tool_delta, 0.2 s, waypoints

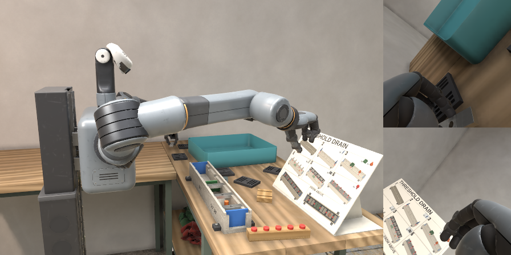R 320 236 879, 38 87 32, 67 -49 56, 31, tips 17 23 124, 26 71 124, 6 70 124, -13 40 66. L -123 525 1942, 2 98 21, -97 7 -23, 6, tips 15 -30 123, 25 -63 125, 6 -44 69, -13 -40 61. Base. Camera 565, 0 21 98, 100 0 0

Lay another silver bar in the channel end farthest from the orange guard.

R499499499500500500501t500500500i499499500m500499500r500500500 L523483403502501514494t502491498i499509497m500500496r500499497 B500500500
